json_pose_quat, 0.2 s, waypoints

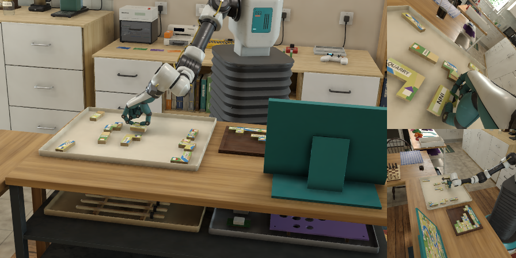R 461 -580 21, 0 0 -100, -41 -91 0, 12, tips 18 27 107, 18 65 108, 7 44 63, -9 41 57, -21 40 52. Base. Camera 2311 -775 708, -91 20 -35, 20 98 3
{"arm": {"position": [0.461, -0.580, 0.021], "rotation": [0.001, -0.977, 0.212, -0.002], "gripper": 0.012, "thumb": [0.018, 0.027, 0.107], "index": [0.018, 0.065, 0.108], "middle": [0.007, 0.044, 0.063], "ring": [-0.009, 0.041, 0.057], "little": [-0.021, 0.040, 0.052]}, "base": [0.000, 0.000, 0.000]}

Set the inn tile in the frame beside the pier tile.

{"arm": {"position": [0.461, -0.570, 0.044], "rotation": [0.001, -0.987, 0.160, -0.001], "gripper": 0.000, "thumb": [0.018, 0.036, 0.103], "index": [0.020, 0.054, 0.103], "middle": [0.007, 0.045, 0.063], "ring": [-0.010, 0.042, 0.057], "little": [-0.021, 0.041, 0.052]}}
